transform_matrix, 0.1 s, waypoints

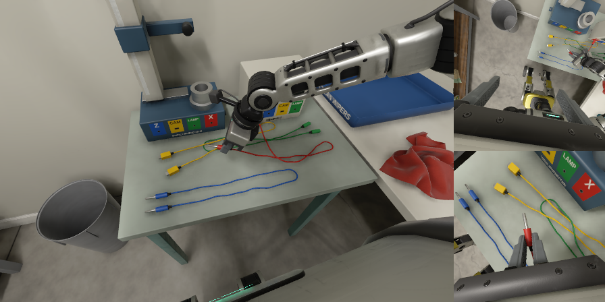R 443 -127 93, 19 32 -93, 87 -50 0, 12. L 357 188 607, 0 0 -100, 0 -100 0, 110. Base. Head -18 52. Camera 112 -23 516, 59 -19 -79, -31 -95 0
right matrix: 0.462 0.866 0.189 0.443 0.805 -0.499 0.321 -0.127 0.373 0.003 -0.928 0.093; gripper: 0.012
left matrix: 1.000 0.001 0.000 0.357 0.001 -1.000 -0.001 0.188 0.000 0.001 -1.000 0.607; gripper: 0.110
base: 0.000 0.000 0.000
head: -0.313 0.907

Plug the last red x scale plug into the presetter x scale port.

right matrix: 0.630 0.733 0.255 0.452 0.680 -0.680 0.274 -0.125 0.375 0.001 -0.927 0.093; gripper: 0.000
left matrix: 1.000 0.002 0.001 0.357 0.002 -1.000 -0.001 0.189 0.001 0.001 -1.000 0.607
head: -0.311 0.904
